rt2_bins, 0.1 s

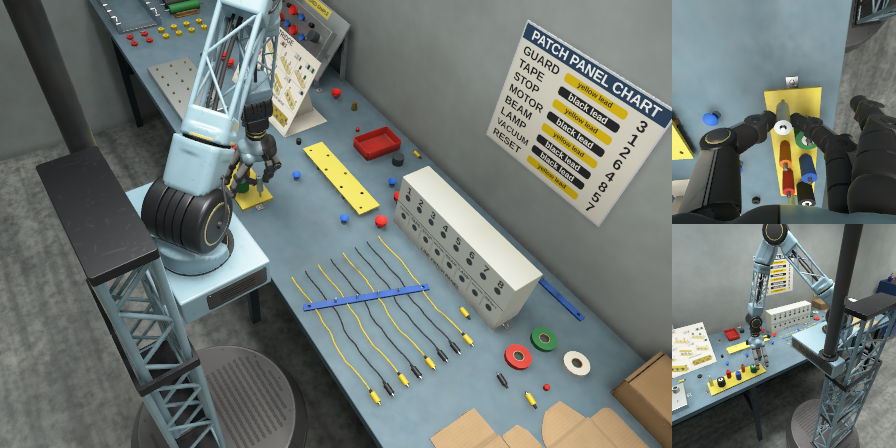R 392 342 95, -1 0 -100, -98 17 1, 15, tips 0 -22 175, 30 95 176, 0 17 177, -30 95 176. Base. Camera -128 -698 1228, 41 51 -76, 82 -57 6

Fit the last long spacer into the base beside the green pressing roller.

0 128 128 124 128 128 128 254 128 128 128 128 128 128 128 128 128 128 128 128 128 128 128
